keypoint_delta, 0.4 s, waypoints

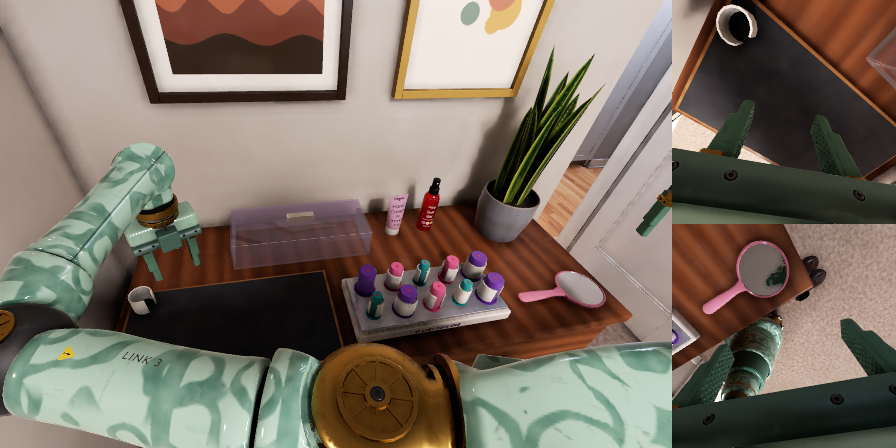R 684 388 483, 0 100 0, 99 0 -10, 110. L -277 490 438, 0 100 -1, 80 0 60, 59. Base. Camera 638, 4 64 77, 100 -6 0

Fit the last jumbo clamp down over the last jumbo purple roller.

R500500500 L416524504489500511508500490 B500500500
